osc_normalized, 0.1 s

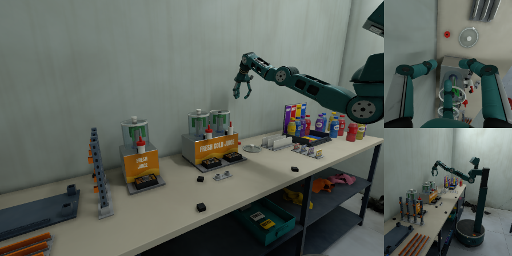R 727 -12 357, 11 2 -99, -90 43 -9, 52, tips 0 -34 153, 30 17 153, -29 17 153. Base. Camera -160 854 452, 85 -47 -24, -49 -87 -4

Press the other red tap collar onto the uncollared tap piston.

[0.053, 0.000, 0.025, 0.003, -0.073, 0.000, 0.30, 0.000, 0.000, 0.000, 0.000, 0.000, 0.000, 0.000, 0.000, 0.000, 0.000, 0.000, 0.000]
